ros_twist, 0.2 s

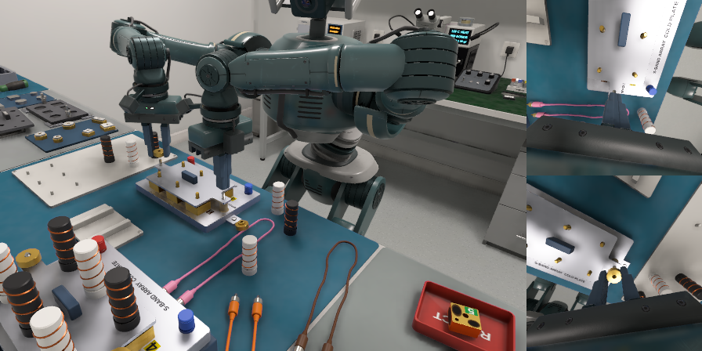R 416 -137 80, 0 -1 -100, 64 -77 0, 23. L 415 66 80, 1 0 -100, -100 9 -1, 0. Base. Camera 823 506 430, -67 -56 -49, -65 76 3

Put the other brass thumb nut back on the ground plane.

right_twist: {linear: {x: 0.000, y: 0.002, z: -0.002}, angular: {x: 0.00, y: 0.00, z: 0.00}}
right_gripper: {position: 0.000}
left_twist: {linear: {x: 0.002, y: 0.076, z: -0.025}, angular: {x: -0.38, y: 0.00, z: 0.13}}
left_gripper: {position: 0.040}
cmd_vel: {linear: {x: 0.000, y: 0.000}, angular: {z: 0.00}}
